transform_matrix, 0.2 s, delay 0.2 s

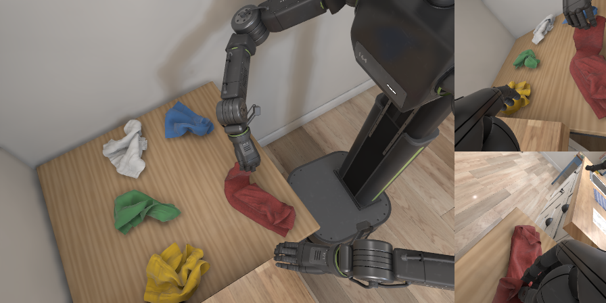R 462 -32 937, 2 -13 -99, -8 99 -13, 0, tips 14 38 102, 18 49 106, 3 46 105, -10 42 102, -23 44 91. L 460 295 1011, 0 0 -100, -78 62 0, 81, tips 13 31 89, 18 -110 90, 3 -110 91, -10 -111 88, -26 -104 71. Base. Camera 627 375 1802, -11 -48 -87, -92 38 -9
right matrix: -0.996 -0.083 0.015 0.462 -0.084 0.987 -0.134 -0.032 -0.004 -0.134 -0.991 0.937; gripper: 0.000; thumb: 0.014 0.038 0.102; index: 0.018 0.049 0.106; middle: 0.003 0.046 0.105; ring: -0.010 0.042 0.102; little: -0.023 0.044 0.091
left matrix: -0.620 -0.785 0.003 0.460 -0.785 0.620 0.001 0.295 -0.003 -0.002 -1.000 1.011; gripper: 0.081; thumb: 0.013 0.031 0.089; index: 0.018 -0.110 0.090; middle: 0.003 -0.110 0.091; ring: -0.010 -0.111 0.088; little: -0.026 -0.104 0.071
base: 0.000 0.000 0.000

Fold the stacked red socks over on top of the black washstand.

right matrix: -0.978 -0.205 0.044 0.459 -0.209 0.959 -0.189 0.013 -0.003 -0.194 -0.981 0.942; thumb: 0.015 0.051 0.096; index: 0.017 0.038 0.101; middle: 0.004 0.043 0.103
left index: 0.018 -0.110 0.089; little: -0.026 -0.105 0.070
